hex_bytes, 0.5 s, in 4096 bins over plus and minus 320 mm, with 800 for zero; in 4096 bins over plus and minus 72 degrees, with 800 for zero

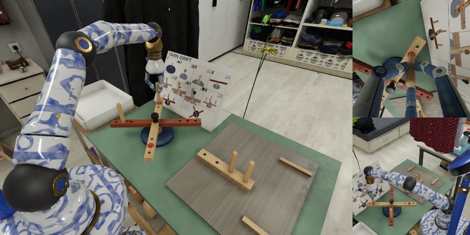R -106 428 759, -2 100 -1, 100 2 -1, 13, tips 0 -15 146, 12 6 146, -13 7 146. Base. Camera 1419, -2 63 78, 100 4 0

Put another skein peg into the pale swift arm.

80180284A800800800FFA800800800800800800800800800800800800
